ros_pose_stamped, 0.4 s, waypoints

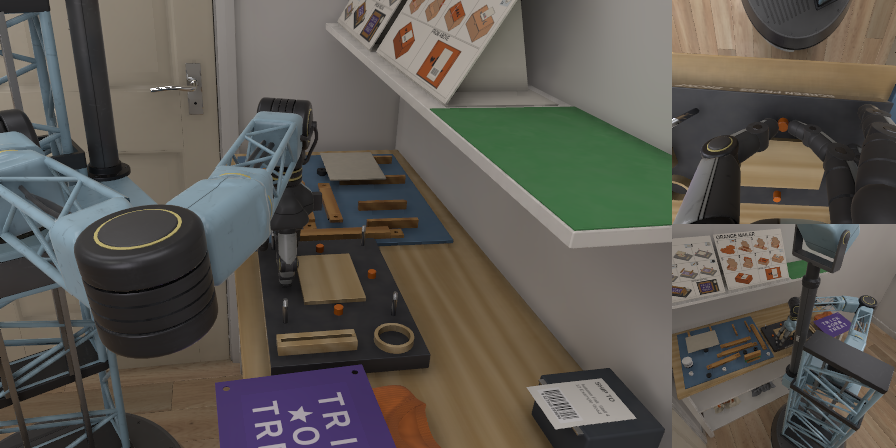R 250 410 55, 0 0 -100, -90 43 0, 11, tips 0 -20 176, 30 103 172, 0 15 178, -30 103 172. Base. Camera 1039 -95 621, -70 55 -45, 60 80 4
pose: {position: {x: 0.2496, y: 0.4096, z: 0.0554}, orientation: {x: 0.532, y: -0.847, z: -0.001, w: 0.001}}
gripper: {position: 0.0112}
thumb: {thumb_x: 0.0000, thumb_y: -0.0196, thumb_z: 0.1756}
index: {index_x: 0.0303, index_y: 0.1031, index_z: 0.1724}
middle: {middle_x: 0.0000, middle_y: 0.0149, middle_z: 0.1781}
ring: {ring_x: -0.0303, ring_y: 0.1035, ring_z: 0.1722}
base: {forward: 0.0000, left: 0.0000, turn_left: 0.000}

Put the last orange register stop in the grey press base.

pose: {position: {x: 0.2496, y: 0.4095, z: 0.0553}, orientation: {x: 0.532, y: -0.847, z: -0.001, w: 0.001}}
gripper: {position: 0.0114}
thumb: {thumb_x: 0.0000, thumb_y: -0.0206, thumb_z: 0.1756}
index: {index_x: 0.0303, index_y: 0.1038, index_z: 0.1717}
middle: {middle_x: 0.0000, middle_y: 0.0160, middle_z: 0.1782}
ring: {ring_x: -0.0303, ring_y: 0.1031, ring_z: 0.1724}
